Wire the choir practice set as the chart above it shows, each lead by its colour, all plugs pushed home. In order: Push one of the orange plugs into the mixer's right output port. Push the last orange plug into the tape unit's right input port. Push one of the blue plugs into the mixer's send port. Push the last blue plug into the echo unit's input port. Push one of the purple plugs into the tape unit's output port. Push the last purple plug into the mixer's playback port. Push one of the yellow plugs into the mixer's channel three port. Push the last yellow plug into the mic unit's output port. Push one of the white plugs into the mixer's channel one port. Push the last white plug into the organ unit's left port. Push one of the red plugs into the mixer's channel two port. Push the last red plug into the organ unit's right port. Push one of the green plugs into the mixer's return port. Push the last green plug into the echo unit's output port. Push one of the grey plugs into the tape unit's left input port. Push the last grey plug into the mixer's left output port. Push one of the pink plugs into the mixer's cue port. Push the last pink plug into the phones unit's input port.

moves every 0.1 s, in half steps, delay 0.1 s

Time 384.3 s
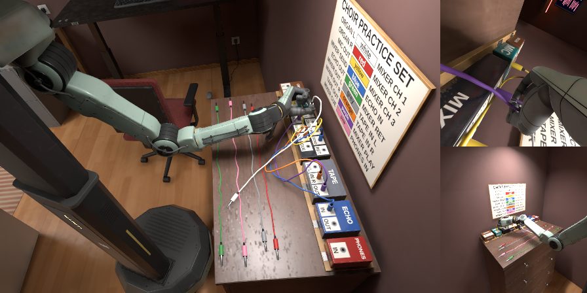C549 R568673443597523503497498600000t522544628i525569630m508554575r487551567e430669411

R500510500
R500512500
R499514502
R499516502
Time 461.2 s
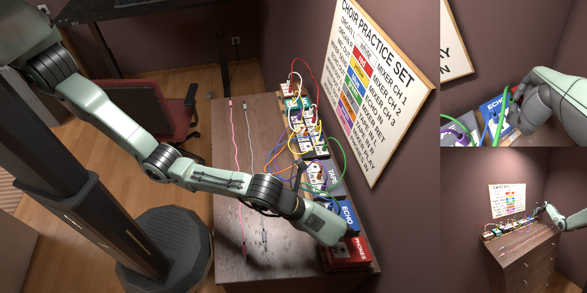C549 R557677330544582537563500422000t523543629i524569630m508554575r487552566e437653372

Rt502514492i502488493
Rt502516491i503486492
R500506500t502517490i503484491
Rt502514492i503487493
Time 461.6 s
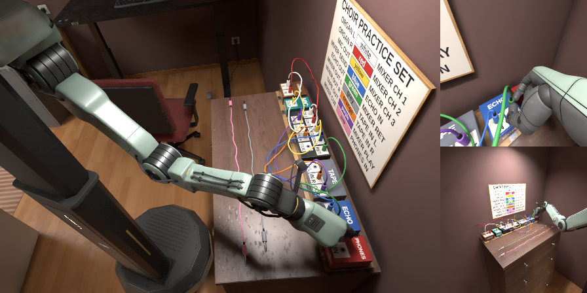C549 R557677330544582537563500422000t523543629i525569631m508554575r487552567e437653372

Rt500505498i499495497
R502500501t500499500i498500499
hold
R501500503t500498500i499501500
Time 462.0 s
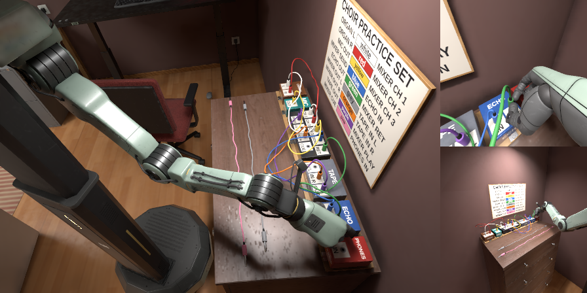C549 R557677330544582537563501422000t523543629i525569631m508554575r487552567e437653372

Rt500498500i498502500
R501496503t500496500i498504500
R503496504499500502500t500495500i499505500m500499504r500498503
R505496503496500503500m500498508r500497507
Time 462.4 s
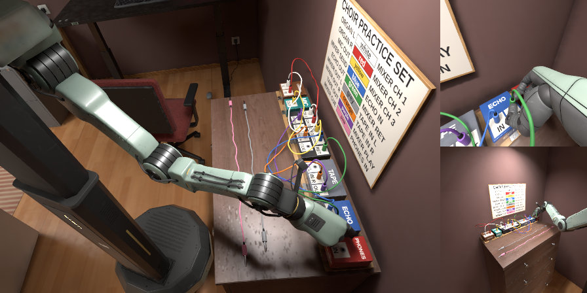C549 R557677330544582537563501422004t523540628i524573631m508554576r487552568e437653372

R504498502m500498509r500497508
R501498503m500499508r500499507
R501498503m500500506r500500505
Rm500500503r500500503
